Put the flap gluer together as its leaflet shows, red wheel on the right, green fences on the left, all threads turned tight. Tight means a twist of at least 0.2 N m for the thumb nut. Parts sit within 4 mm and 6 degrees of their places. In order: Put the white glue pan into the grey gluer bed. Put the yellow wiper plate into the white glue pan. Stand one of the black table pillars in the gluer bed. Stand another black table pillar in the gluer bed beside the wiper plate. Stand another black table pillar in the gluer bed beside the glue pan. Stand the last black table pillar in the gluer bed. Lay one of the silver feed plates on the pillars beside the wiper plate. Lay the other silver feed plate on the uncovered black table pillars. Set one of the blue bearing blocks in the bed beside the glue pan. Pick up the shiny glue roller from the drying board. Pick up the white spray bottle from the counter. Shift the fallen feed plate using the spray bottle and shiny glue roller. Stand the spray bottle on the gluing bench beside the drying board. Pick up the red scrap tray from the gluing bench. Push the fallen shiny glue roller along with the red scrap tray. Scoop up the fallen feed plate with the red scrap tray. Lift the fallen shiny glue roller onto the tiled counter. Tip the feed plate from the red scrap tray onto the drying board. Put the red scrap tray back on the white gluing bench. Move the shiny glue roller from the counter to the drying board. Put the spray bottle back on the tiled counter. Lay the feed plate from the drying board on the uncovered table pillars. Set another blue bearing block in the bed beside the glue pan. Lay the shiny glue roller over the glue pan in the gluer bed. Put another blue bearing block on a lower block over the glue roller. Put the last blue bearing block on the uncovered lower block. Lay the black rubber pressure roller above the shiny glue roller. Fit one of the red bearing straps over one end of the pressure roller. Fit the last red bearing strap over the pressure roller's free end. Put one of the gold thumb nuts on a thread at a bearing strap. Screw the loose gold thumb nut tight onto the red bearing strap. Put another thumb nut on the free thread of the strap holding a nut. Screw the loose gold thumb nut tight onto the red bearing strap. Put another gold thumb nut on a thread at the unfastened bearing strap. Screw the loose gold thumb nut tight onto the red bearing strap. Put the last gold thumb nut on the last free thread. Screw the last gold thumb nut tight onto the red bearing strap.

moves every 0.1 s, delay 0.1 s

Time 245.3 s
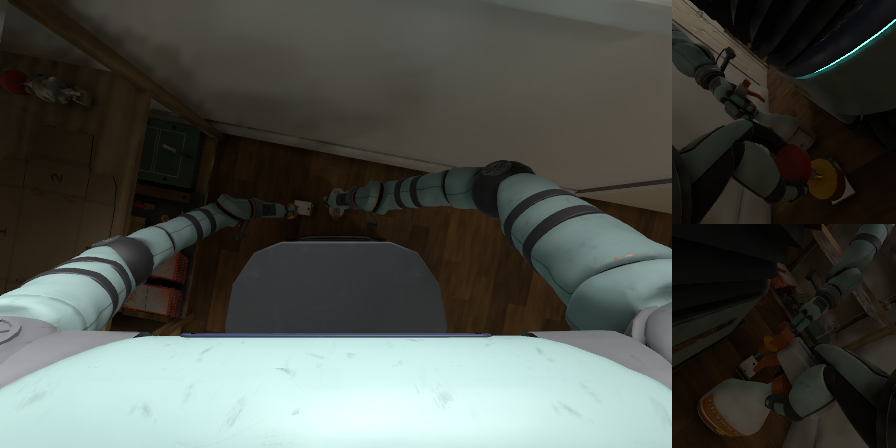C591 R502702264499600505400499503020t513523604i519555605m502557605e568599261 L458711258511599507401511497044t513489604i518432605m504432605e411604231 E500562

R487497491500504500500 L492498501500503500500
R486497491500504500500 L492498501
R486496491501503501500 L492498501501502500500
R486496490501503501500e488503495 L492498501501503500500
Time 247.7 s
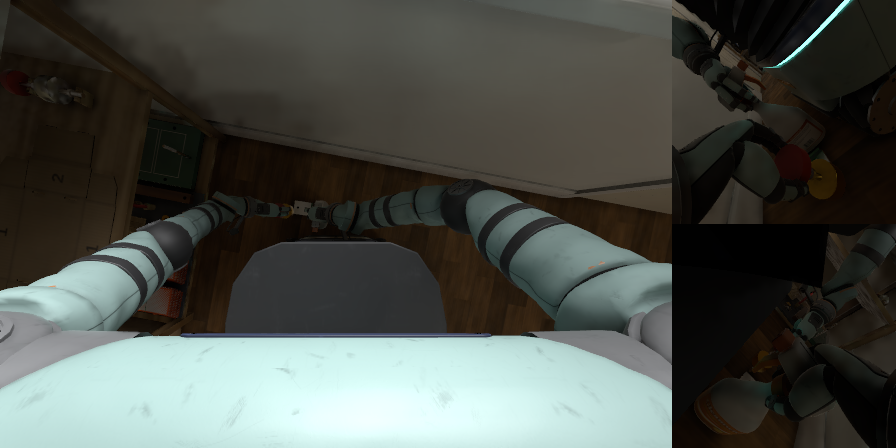C591 R488704255500600505401499516019t513523604i522553605m503557605e557603255 L452718259511599506401511503044t513489604i518432605m504432605e427608238 E500562

Le501502501
Ri501481492m502487494 Le501501501
Le500501501
Le500501501
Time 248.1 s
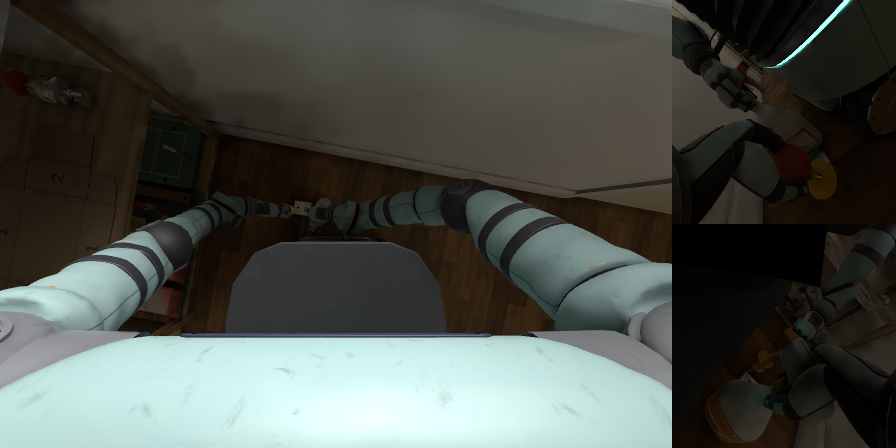C591 R488704255500600505401499516020t515523604i516554605m504556604e557603255 L452718259511599506401511504044t513489604i518432605m504432605e427608238 E500562

R500498500 Le500501501
Rt501531486i499480492m500488495 Le501501502
Le501501502
R500497499 Le500501501
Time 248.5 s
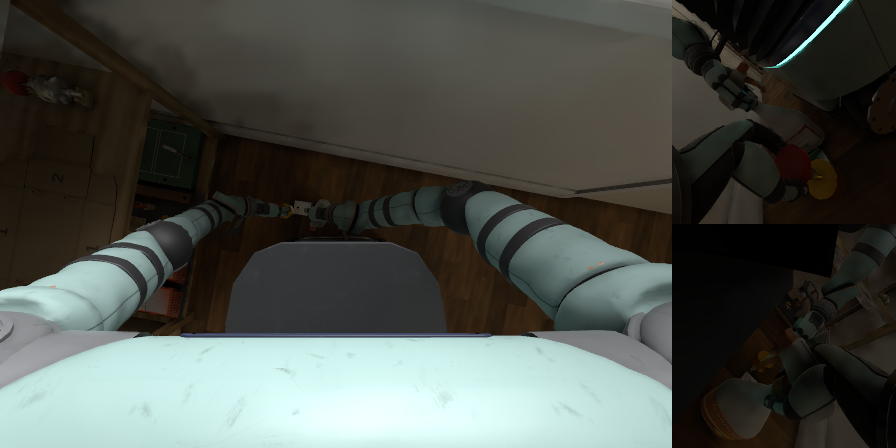C591 R488704255500600505401499516020t514523604i516554605m505557605e557603255 L452718259511599506401511504044t513489604i518432605m504432605e427608238 E500562

Le500502501
Le501502501
R500496500 Le501501501
Le500501501
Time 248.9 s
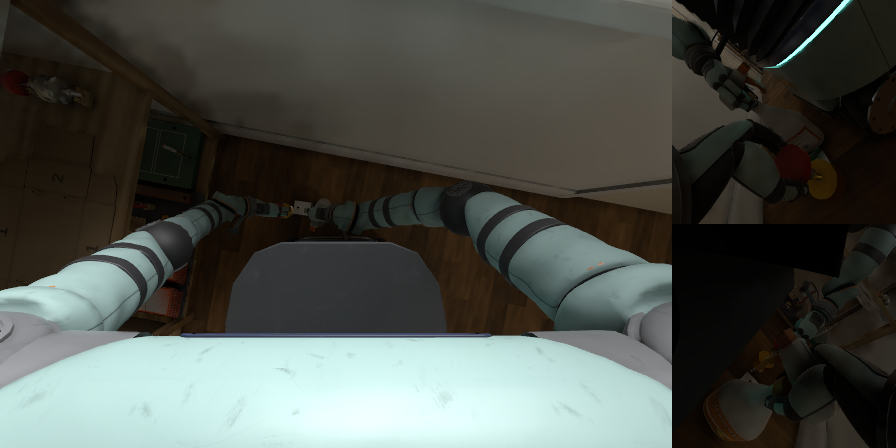C591 R488704255500600505401499516020t514523604i515554605m505557605e556603254 L452718259511599506401511504044t513489604i518432605m504432605e427608238 E500562

Le501502502
R501496500500498501500 L501497500e503502502
R501497500500497501500 Le505502503
R501497500500497501500 L501497499e505502503
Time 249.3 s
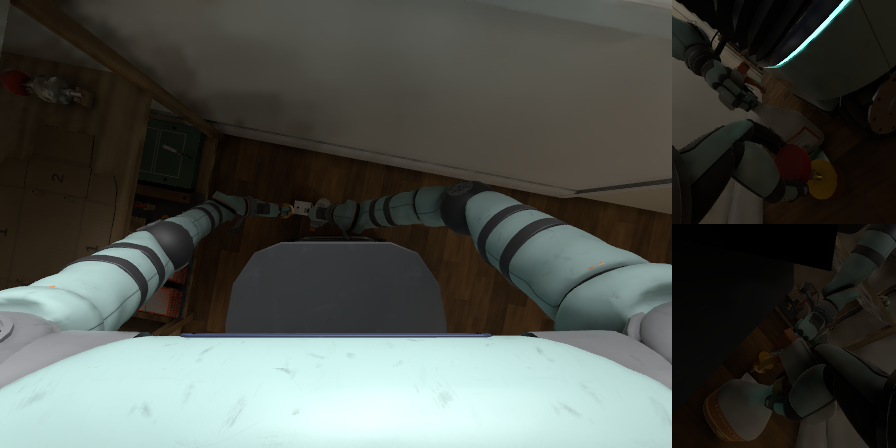C591 R488704255499600504401498514020t514523604i515554605m505557605e557603255 L452718259511599506401511503044t513489604i518432605m504432605e427608238 E500562

R501497500500497501500 L501497499e506502504
R501497500499497501500 Le506502504
R501497500499497500500 L501497499e506502503
R501497500500497500500t501531486i502480492 Le508502504
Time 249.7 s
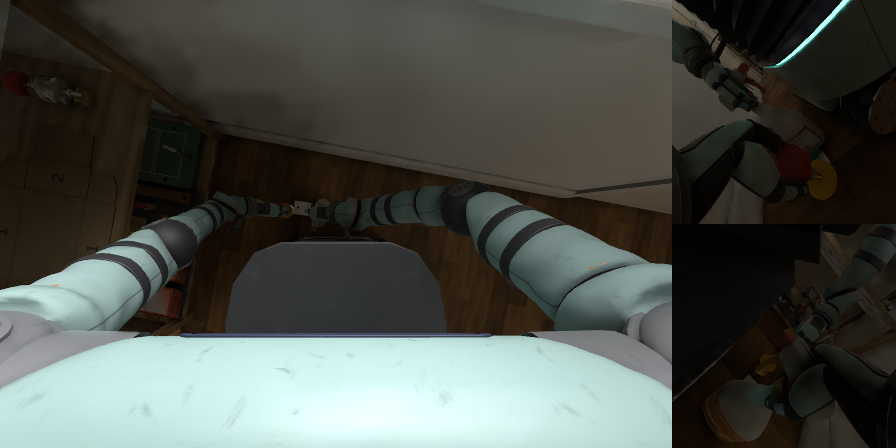C591 R488705255497600503400497509020t514523604i515554605m505557605e557603254 L452718259511599506401511504044t513489604i518432605m504432605e429608239 E500562

R501497501500497501500 L501497499e506502503
R500497500499498501500 Le505502503
R500497500499498501500 Le502502502
Le500502501
